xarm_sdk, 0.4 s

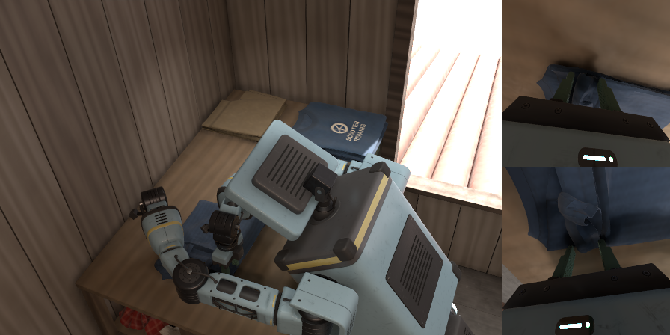R 422 107 37, 1 0 -100, 0 -100 0, 44. L 662 106 39, 0 1 -100, 0 -100 -1, 44. Base. Camera -191 973 1402, 37 -64 -67, -90 -44 -8
right.set_servo_cartesian([421.9, 106.9, 36.9, 180.0, -0.6, -0.2])
right.set_gripper_position(342)
left.set_servo_cartesian([662.4, 105.8, 38.9, -179.2, -0.3, 0.1])
left.set_gripper_position(339)
base.move(0.0, 0.0, 0.0)

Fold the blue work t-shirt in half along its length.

right.set_servo_cartesian([433.5, 93.5, 40.1, 180.0, -0.6, -0.2])
left.set_servo_cartesian([650.4, 93.9, 42.6, -179.2, -0.3, 0.1])
base.move(0.0, -0.2, 0.0)
